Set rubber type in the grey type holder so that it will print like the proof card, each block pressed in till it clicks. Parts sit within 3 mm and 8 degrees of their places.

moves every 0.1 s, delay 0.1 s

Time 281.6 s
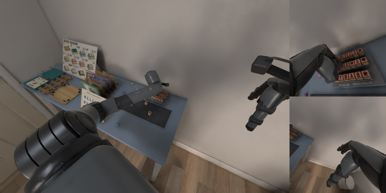C546 R573560298500600500565500576096t517487622i529606623m506607625r482607621e616526213 L520640406501600501484501401000t523457581i523453624m506456575r487460567e443601326

L499503500
L501494500
L509492497
L515493493
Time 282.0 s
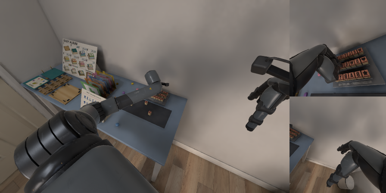C546 R573560298500600500565500576096t517487622i529606623m506607625r482607621e616525212 L520639405500600500484500401000t523456581i523453624m506456575r487460567e444601326

L511499493
L504504497e501499501
L500508500
L498510500
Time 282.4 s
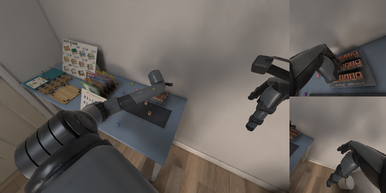C546 R573560298500600500565500576096t517487622i529606623m506607625r482607621e616525213 L524639403500600500484500401000t523456581i523453624m506456575r487460567e446601327

L498510499
L498512497
L498513498
hold
